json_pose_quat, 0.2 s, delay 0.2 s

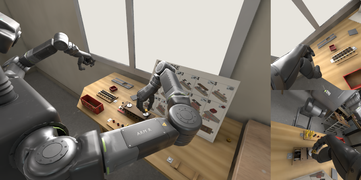R 462 -130 92, 1 0 -100, -87 50 -1, 10, tips 15 33 125, 23 59 125, 7 57 125, -10 43 56, -22 42 51. L 449 326 197, 0 0 -100, -100 0 0, 23, tips 17 -20 106, 17 -74 107, 6 -44 74, -10 -40 66, -21 -39 59. Base. Camera 26 -451 586, 62 55 -56, 65 -76 -3
{"right": {"position": [0.462, -0.130, 0.092], "rotation": [0.003, -0.501, 0.866, -0.003], "gripper": 0.010, "thumb": [0.015, 0.033, 0.125], "index": [0.023, 0.059, 0.125], "middle": [0.007, 0.057, 0.125], "ring": [-0.010, 0.043, 0.056], "little": [-0.022, 0.042, 0.051]}, "left": {"position": [0.449, 0.326, 0.197], "rotation": [0.001, 0.707, -0.707, 0.001], "gripper": 0.023, "thumb": [0.017, -0.020, 0.106], "index": [0.017, -0.074, 0.107], "middle": [0.006, -0.044, 0.074], "ring": [-0.010, -0.040, 0.066], "little": [-0.021, -0.039, 0.059]}, "base": [0.000, 0.000, 0.000]}

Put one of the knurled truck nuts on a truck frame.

{"right": {"position": [0.462, -0.130, 0.086], "rotation": [-0.006, -0.501, 0.866, 0.000], "gripper": 0.000, "thumb": [0.015, 0.045, 0.121], "index": [0.022, 0.054, 0.124], "middle": [0.006, 0.049, 0.122], "ring": [-0.011, 0.043, 0.056], "little": [-0.021, 0.041, 0.052]}, "left": {"gripper": 0.024, "thumb": [0.016, -0.020, 0.107]}}
